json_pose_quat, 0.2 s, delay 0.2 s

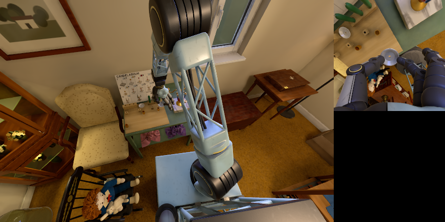R 626 162 1000, 0 -1 -100, -47 -88 1, 32, tips 0 -25 175, 30 95 176, 0 31 178, -30 94 176. Base. Head -7 54. Camera 12 194 1740, 58 -7 -81, -13 -99 0
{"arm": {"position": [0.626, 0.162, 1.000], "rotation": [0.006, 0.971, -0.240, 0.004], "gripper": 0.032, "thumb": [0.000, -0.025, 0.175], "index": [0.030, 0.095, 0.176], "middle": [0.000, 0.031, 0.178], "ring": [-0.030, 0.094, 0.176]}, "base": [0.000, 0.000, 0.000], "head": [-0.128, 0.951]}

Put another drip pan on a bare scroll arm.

{"arm": {"position": [0.613, 0.054, 1.048], "rotation": [0.008, 0.969, -0.248, 0.003], "gripper": 0.017, "thumb": [0.000, -0.015, 0.172], "middle": [0.000, 0.015, 0.173], "ring": [-0.030, 0.094, 0.177]}}
